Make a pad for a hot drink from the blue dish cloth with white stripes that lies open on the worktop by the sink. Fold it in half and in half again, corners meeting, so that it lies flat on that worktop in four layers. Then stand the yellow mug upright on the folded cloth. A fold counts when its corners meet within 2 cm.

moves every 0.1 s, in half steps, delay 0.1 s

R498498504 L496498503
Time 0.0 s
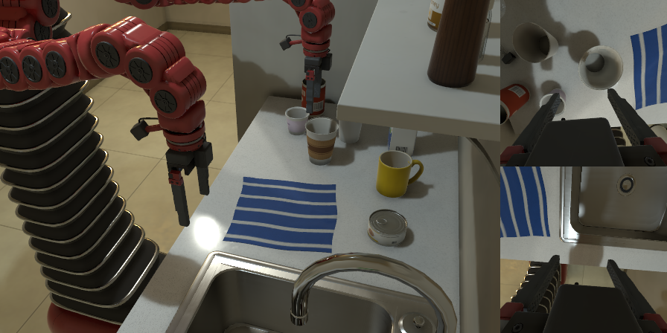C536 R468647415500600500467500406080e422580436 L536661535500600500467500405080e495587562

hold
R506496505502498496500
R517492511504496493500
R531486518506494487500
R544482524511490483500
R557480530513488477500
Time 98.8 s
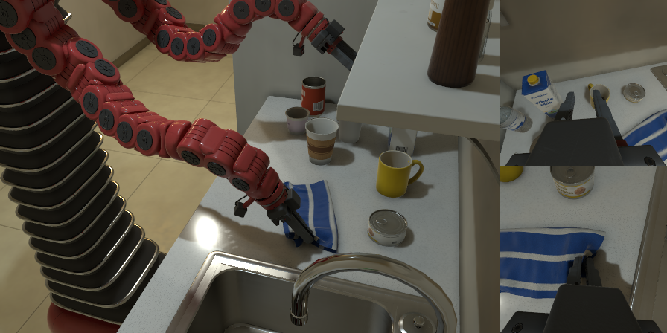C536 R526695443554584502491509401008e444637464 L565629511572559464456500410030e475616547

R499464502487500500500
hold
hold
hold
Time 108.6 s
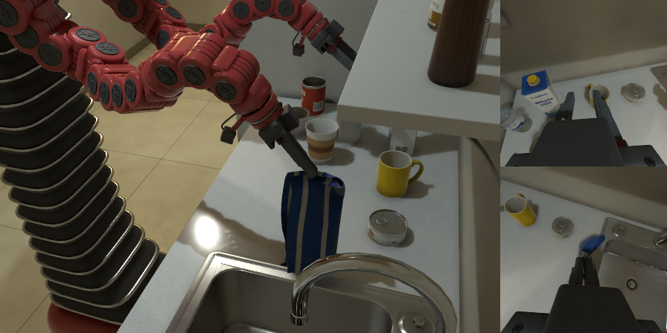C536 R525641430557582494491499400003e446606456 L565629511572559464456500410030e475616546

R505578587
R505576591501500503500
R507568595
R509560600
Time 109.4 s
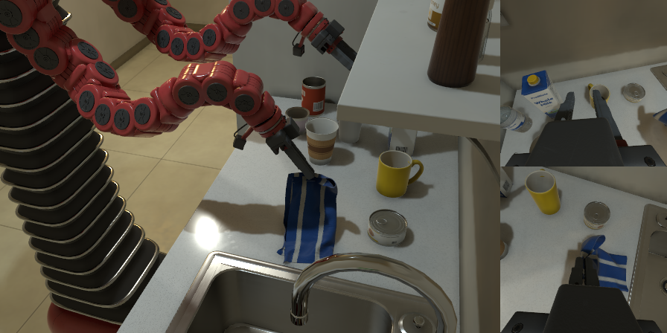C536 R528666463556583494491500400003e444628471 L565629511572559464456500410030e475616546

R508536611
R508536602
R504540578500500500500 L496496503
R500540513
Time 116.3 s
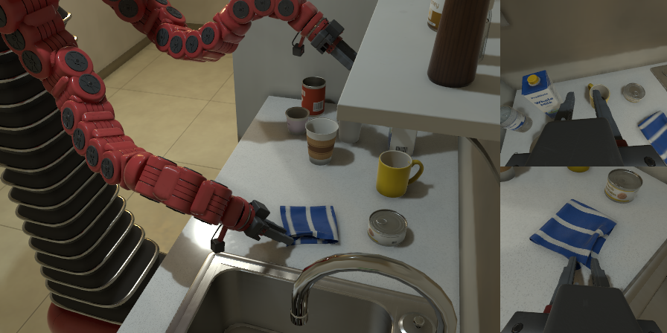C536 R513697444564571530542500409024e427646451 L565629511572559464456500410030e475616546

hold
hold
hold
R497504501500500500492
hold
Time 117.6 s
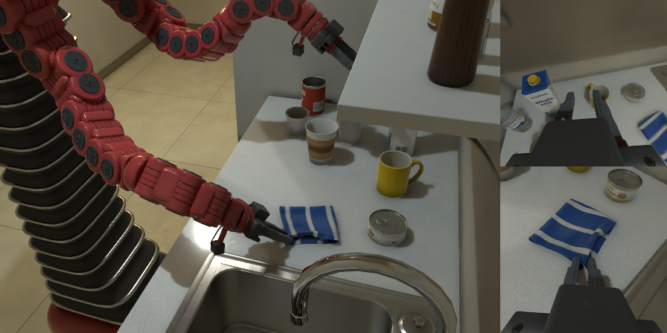C536 R513697444564570530542500409010e427647451 L565628511572559464456500410030e475616547

R498504499499500502497
hold
R497504501499500502505
hold
hold
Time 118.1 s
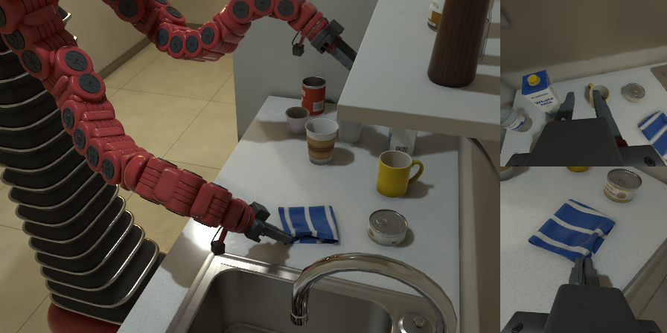C536 R513697444564570530542500409003e428646451 L565628511572559464456500410030e475616547

R497500501
R497498501
R497494501
R497488501500500500509
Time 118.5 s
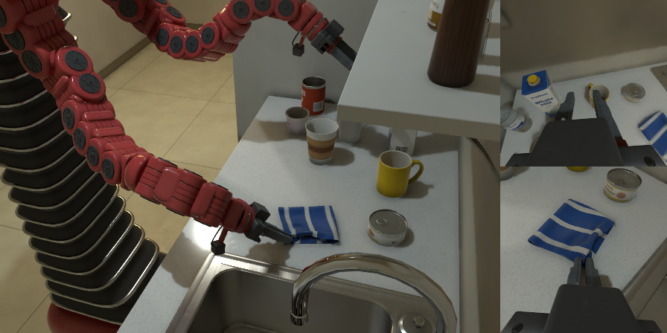C536 R513697443564571530542500409007e428646451 L565629511572559464456500410030e475616547

R498478504
R498472504500502500505
R503472504498508504500
R509476504496514509504
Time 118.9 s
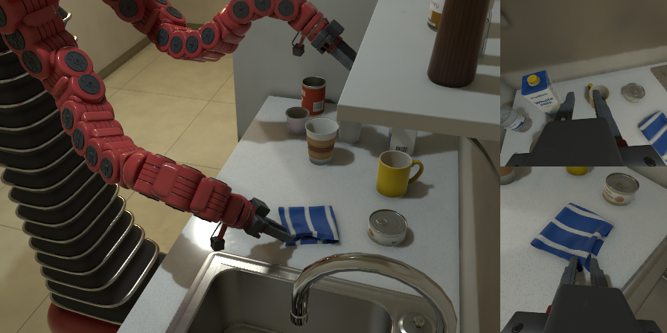C536 R513694444564571529542500409021e427646451 L565629511572559464456500410030e475616546

R518480504496524513500 L499498502
R522480504495532515500
R522486504497538516500
R522488504497542516500e530476539 Le503500504
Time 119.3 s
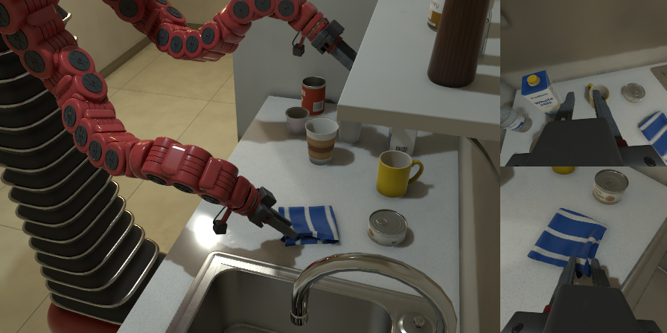C536 R516691444562577518528501404025e429643454 L565629511572559464456500410030e475615547

R521490503497542514500e534474539 Le503498504
R521490503497540514500
R514494503497534512500
R511492501498526508500
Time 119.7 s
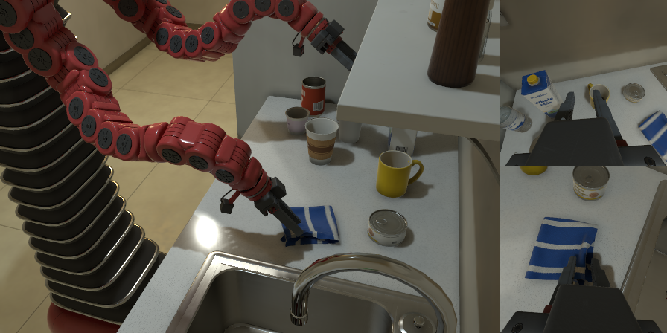C536 R520690444557582503503501400025e434640460 L565629511572559464455500410030e474615547

R505496503
R502496501499506502500
hold
hold
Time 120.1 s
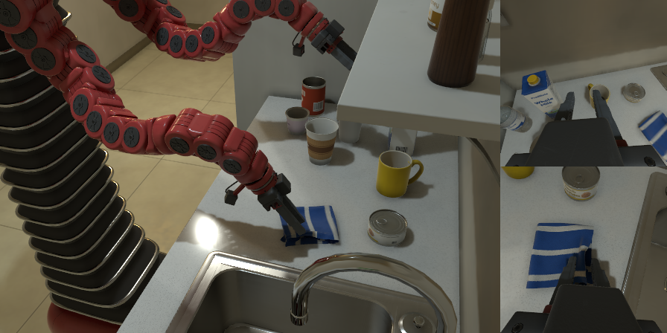C536 R522689444554584497494500400025e437638464 L565629511572559464456500410030e475615547

hold
R493500501501494498500
R489500499501484494500
R482502496501474489500
R478502496503468486497
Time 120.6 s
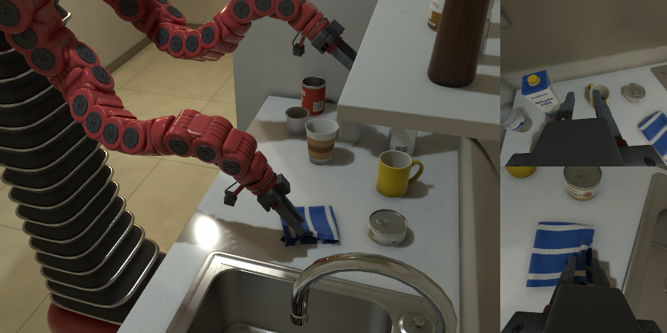C536 R521690444555583499498500400025e436638463 L565629511572559464456500410030e475615547

R475504497503462486500
R477506498503460484500
R475510497503460484500
R477514498504462482500
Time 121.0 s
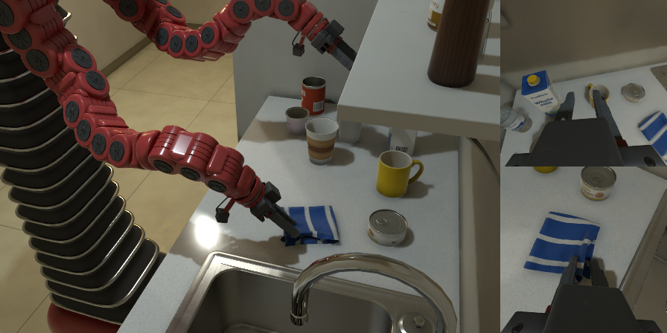C536 R517691443561578512519501402022e430642456 L565629511572559464456500410030e475615547

R479514497503468484500
R485512499504474487500
R491514500502484492500
R493520501
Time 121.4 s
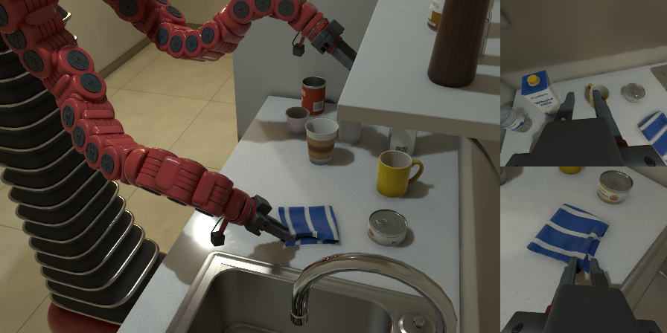C536 R514693443564572527539500408022e427645451 L565629511572559464456500410030e475615547

R495520502500498500500
R496516503
hold
hold
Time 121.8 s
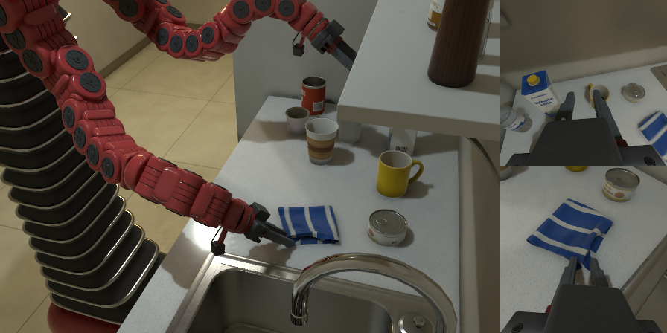C536 R513697443564571530542500409021e428646451 L565629511572559464456500410030e475615547

hold
R499504502500500500492
hold
R497504501
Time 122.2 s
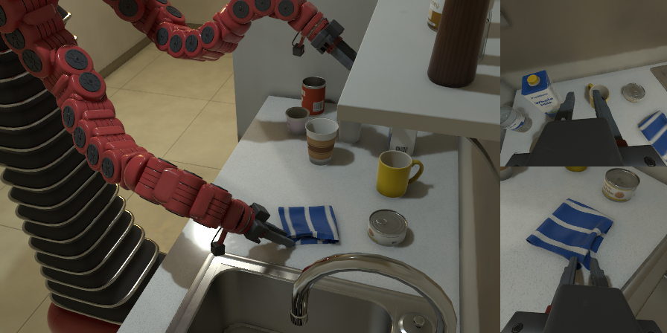C536 R513697443565570530542500409019e428646451 L565629511572559464456500410030e475615547

R498504499499500502503
R498504499499500502497
hold
hold
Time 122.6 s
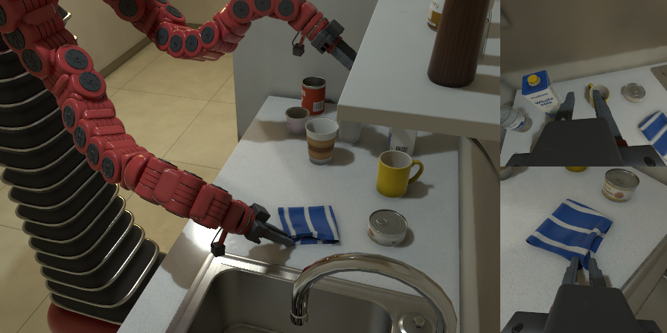C536 R514697442565570530542500409016e428646450 L565629511572559464456500410030e475615547

hold
R497504501499500502497
R497504501499500502497
R498504499499500502497
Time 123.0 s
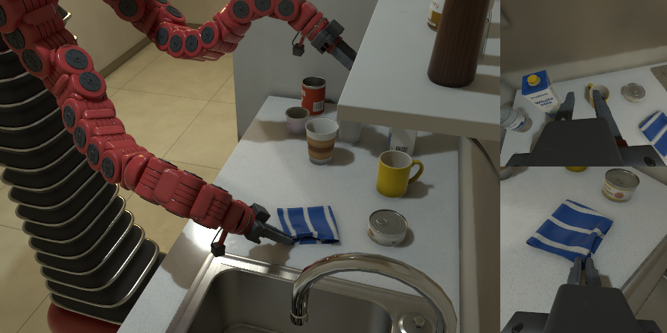C536 R514697442565570530542500409006e428645450 L565629511572559464456500410030e475615547

hold
R500504500501500503504
hold
hold
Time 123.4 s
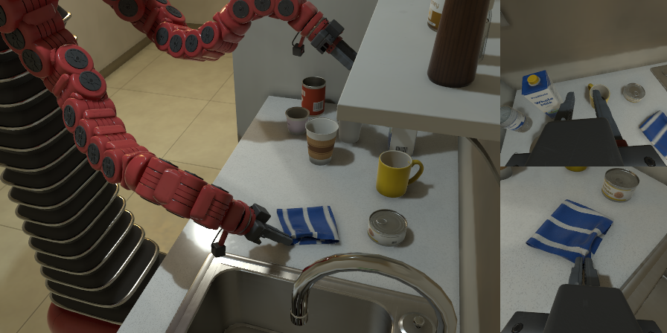C536 R514697442564570530542500409004e429645450 L565628511572559464456500410030e475615547

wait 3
R497500501
R497496501
R499492502500502500500
R499488502500502500506
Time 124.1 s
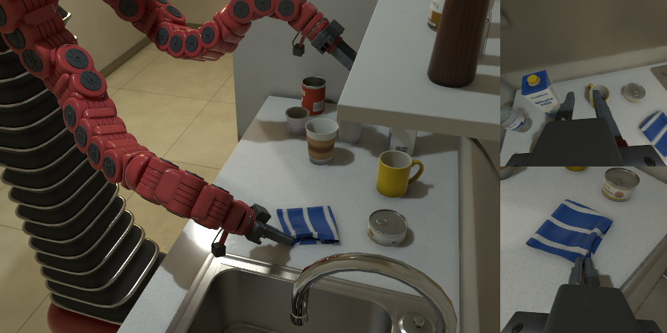C536 R514697442564571530542500409004e429645450 L565629511572559464456500410030e475615547

R498484504
R496482503
R496478503
R499474502498500499505
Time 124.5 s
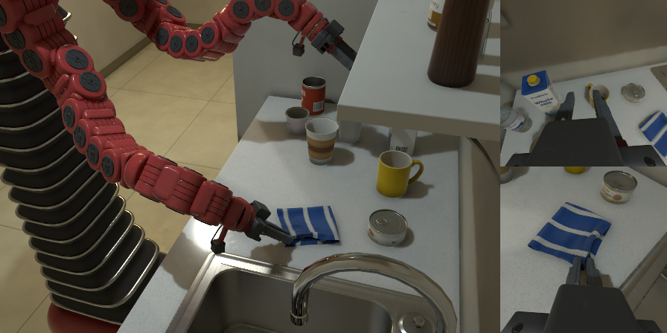C536 R514695442564571530542500409009e428644450 L565629511572559464456500410030e475615547

R504476502498506504500
R510480503496512507504
R514484503496522513500
R519486502495530515500
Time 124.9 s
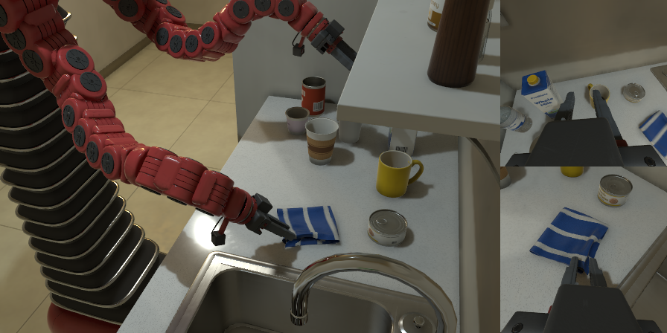C536 R515691442563573526538500407018e428643451 L565629511572559464456500410030e475615547

R522488504495536515500
R522490504495538515503
R522494506497536516500
R521494503497536514500
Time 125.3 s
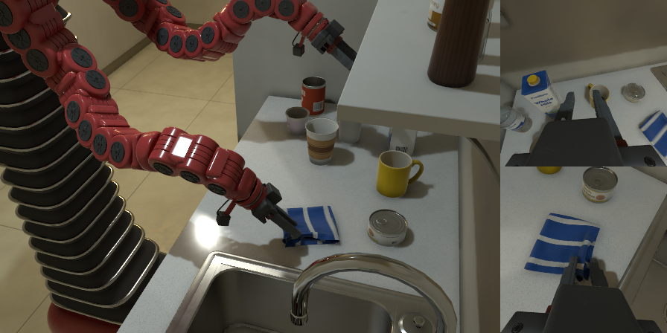C536 R519690443560580511517500402021e432641456 L565629511572559464456500410030e475615547

R517494502497530512500
R512494503498522508500
R504494502497512505500
R499496502499506502500
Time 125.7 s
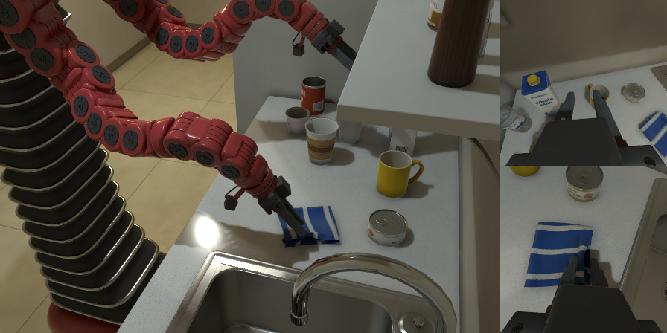C536 R522689443555583500501500400021e437638462 L565629511572559464456500410030e475615547

hold
hold
R499498502
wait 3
R499500502
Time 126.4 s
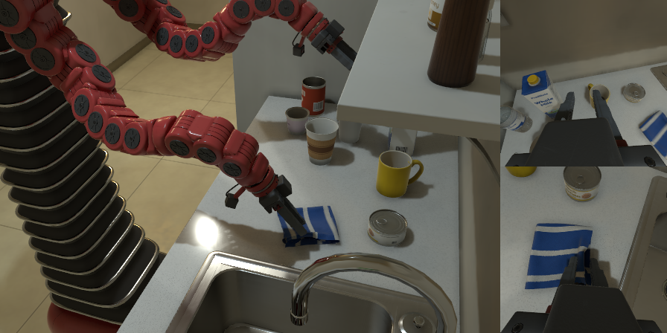C536 R522689443555584499499500400021e438637463 L565629511572559464456500410030e475615547

hold
hold
hold
R504500500499494502503
R510502498501488503500
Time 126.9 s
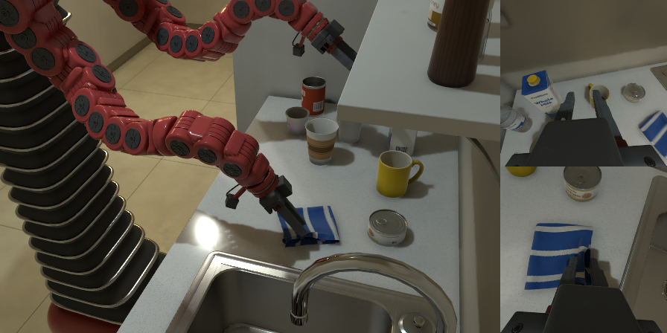C536 R522689443555584499499500400021e438638463 L565629511572559464456500410030e475615547

R516506499501482503500
R518506500499482502500
R513512502499486502500
R507518504e526486510
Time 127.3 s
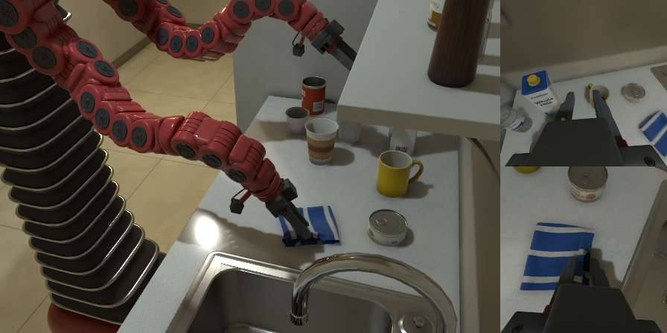C536 R525691443553585504508500400024e443635462 L565629511572559464456500410030e474615547

R501522503500496500500e519494507
R501520503e515500505
R499514502
R497508501
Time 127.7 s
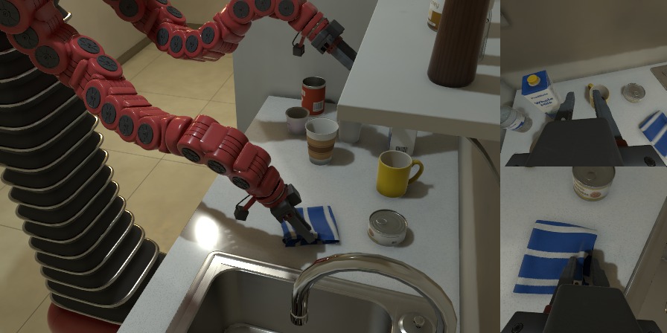C536 R526695443553585507512500401024e446634463 L565629511572559464456500410030e474615546

R497500501
hold
R497496501500500500494
hold
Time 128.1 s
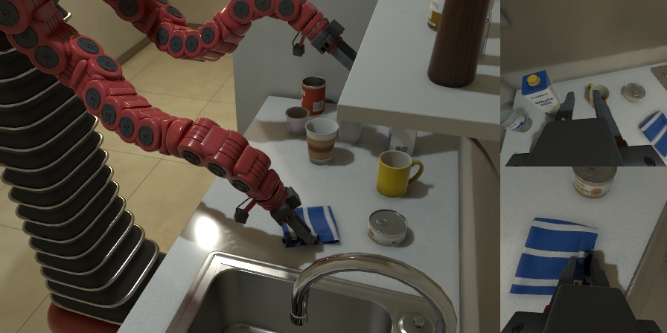C536 R526696443553585507512500401024e446635463 L565629511572559464456500410030e474615547

hold
hold
R497498501500500500494
hold
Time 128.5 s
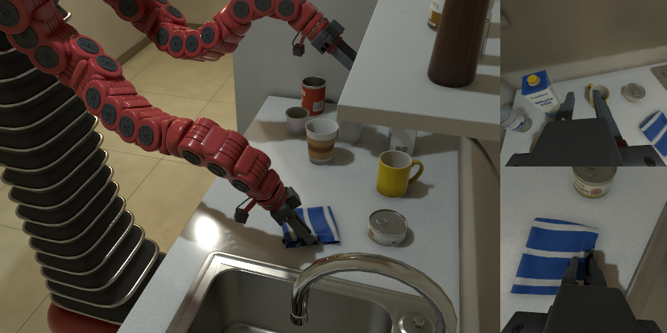C536 R526696443552585507512500401013e446634463 L565629511572559464456500410030e474615547

hold
hold
R499496502498500499494
R499496502498500499494
R499498502500500500505
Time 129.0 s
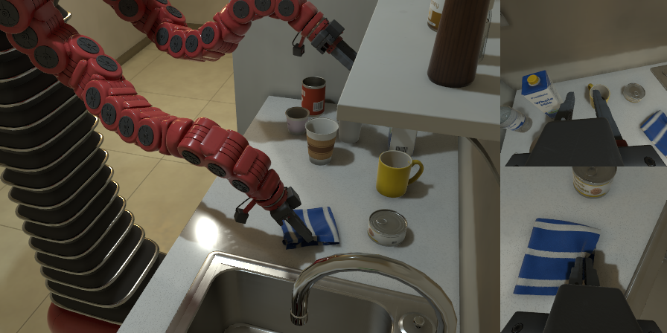C536 R526696443553585506512500401003e446635463 L565629511572559464456500410030e474615547

R497498501
hold
hold
R499496502500500500495
hold
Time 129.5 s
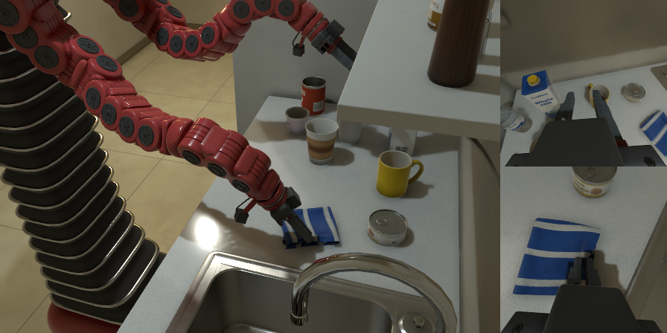C536 R526696443552585507512500401006e446634463 L565629511572559464456500410030e474615547

hold
hold
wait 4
R491490500498502499500
R487482500
